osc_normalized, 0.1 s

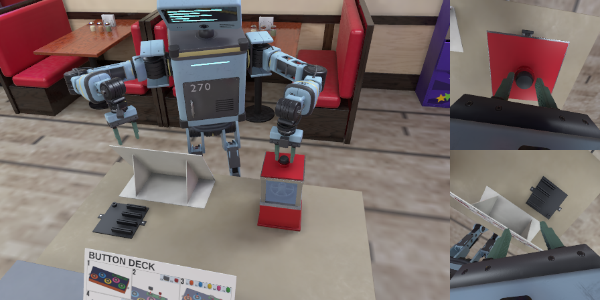R 375 -372 348, 15 8 -99, 41 -91 0, 60. L 566 214 300, 0 0 -100, 47 88 0, 45. Base. Camera 1537 -127 1074, -81 10 -58, 15 99 -5

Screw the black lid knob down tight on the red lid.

[0.000, 0.000, 0.000, 0.000, 0.000, 0.000, -0.10, -0.002, 0.000, 0.002, 0.000, 0.000, 0.012, 0.19, 0.000, 0.000, 0.000]
